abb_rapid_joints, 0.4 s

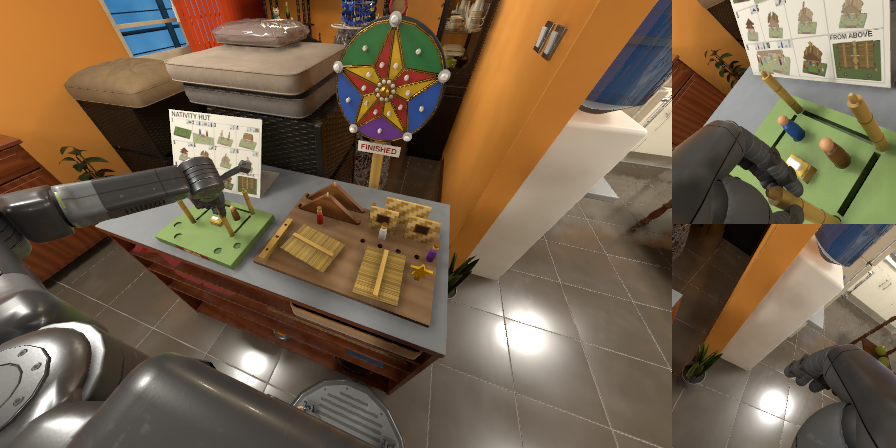R joints 7 117 24 108 -76 77 -143, 381 -396 462, 0 0 -100, 98 -17 0, 96, tips 15 -12 123, 21 106 124, 4 106 125, -13 107 122, -28 104 102. L joints 88 83 -99 108 45 -80 96, 417 528 139, 3 4 -100, -47 -88 -5, 6, tips 15 -35 123, 24 -54 125, 5 -58 125, -11 -42 56, -22 -42 51. Torso joints 337. Base. Head 20 46. Camera 72 28 609, 64 24 -73, 34 -94 0
T_ROB_R: MoveAbsJ [7.1,117.2,23.6,107.5,-75.6,77.2,-143.3], vmax, fine, tool0;
T_ROB_R: g_MoveTo 96.0;
T_ROB_R: Set_thumb [14.9,-12.0,123.1];
T_ROB_R: Set_index [21.1,105.6,124.2];
T_ROB_R: Set_middle [3.9,106.3,125.3];
T_ROB_R: Set_ring [-12.6,106.7,121.6];
T_ROB_R: Set_little [-28.2,104.4,102.2];
T_ROB_L: MoveAbsJ [87.5,82.7,-99.2,108.2,44.9,-79.7,96.2], vmax, fine, tool0;
T_ROB_L: g_MoveTo 6.1;
T_ROB_L: Set_thumb [15.2,-34.6,123.4];
T_ROB_L: Set_index [23.6,-53.6,125.4];
T_ROB_L: Set_middle [5.4,-57.9,125.0];
T_ROB_L: Set_ring [-10.5,-42.5,56.3];
T_ROB_L: Set_little [-22.0,-41.9,51.0];
Set_torso [336.8];
Set_base [0.0,0.0,0.0];
Set_head [20.0,46.1];

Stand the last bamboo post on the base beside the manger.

T_ROB_L: MoveAbsJ [87.0,82.7,-99.4,108.0,44.6,-79.1,96.6], vmax, fine, tool0;
T_ROB_L: g_MoveTo 0.0;
T_ROB_L: Set_thumb [15.2,-48.7,118.4];
T_ROB_L: Set_index [21.9,-47.0,123.1];
T_ROB_L: Set_middle [5.4,-50.0,121.2];
T_ROB_L: Set_ring [-9.9,-42.2,56.2];
T_ROB_L: Set_little [-21.3,-41.0,51.6];
Set_head [19.9,46.0];
